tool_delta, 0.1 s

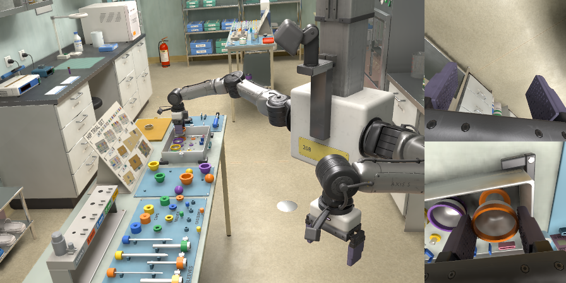R -230 800 1939, 0 100 0, 10 0 100, 57. L 218 600 718, 0 100 0, -63 0 78, 94. Base. Camera 864, -3 42 91, 100 8 0

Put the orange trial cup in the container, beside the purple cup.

R501500503500500500490 L500500500 B500500500
